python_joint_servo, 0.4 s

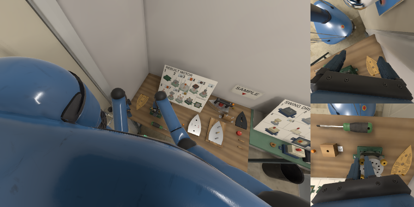R joints -47 21 74 -1 -95 34, 412 138 103, 1 -1 -100, -22 98 -1, 16. L joints 32 -14 125 0 -111 -70, 298 351 157, 1 0 -100, 61 79 0, 94. Torso joints 817. Base. Camera 87 26 903, 41 19 -89, 42 -91 0
right.servo_j([-0.821, 0.369, 1.288, -0.009, -1.655, 0.598])
right.gripper.move(0.016)
left.servo_j([0.560, -0.249, 2.188, 0.006, -1.934, -1.215])
left.gripper.move(0.094)
torso.move(0.817)
base.move(0.000, 0.000, 0.000)

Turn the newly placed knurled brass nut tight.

right.servo_j([-0.817, 0.378, 1.272, -0.004, -1.658, 1.553])
right.gripper.move(0.010)
left.servo_j([0.560, -0.248, 2.186, 0.006, -1.934, -1.215])
